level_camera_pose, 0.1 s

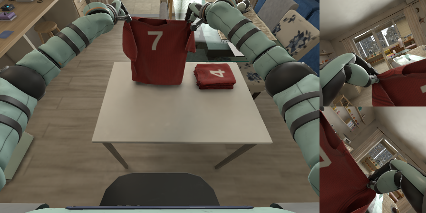R 123 307 669, -19 84 50, -30 -54 79, 0, tips 12 39 103, 19 43 106, 3 41 107. L -138 290 667, 34 74 58, 18 55 -81, 0, tips 12 -36 104, 18 -40 105, 4 -39 105. Base. Head 0 54. Camera 715, 0 82 57, 100 0 0
R531577417481584550470446579000t500500500i500500500m500500500 L465573417534574558518555419000t500500500i500500500m500500500 B500500500 E500500

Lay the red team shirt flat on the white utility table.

R531581414480585550469447579000t507534475i495470481m503482488 L465577413534575557517555418000t508460471i495528482m501514490
